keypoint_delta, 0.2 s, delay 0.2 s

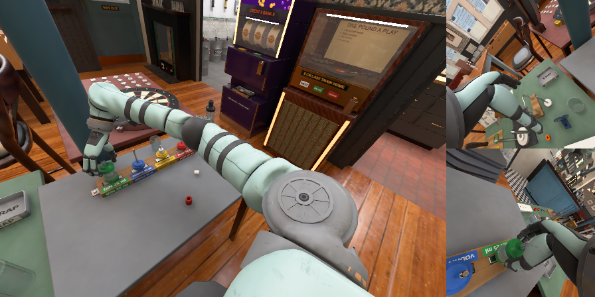R -318 421 343, 1 100 0, -26 1 -96, 47, tips 13 9 105, 18 69 105, 3 69 106. L -481 230 27, 0 100 0, 79 0 -61, 81, tips 13 10 103, 18 -89 104, 3 -90 105. Base. Head -52 37. Camera 514, 7 67 74, 99 -11 0

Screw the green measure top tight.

R500501499493501476505500524t500507500i500492500m500490500 L500500500
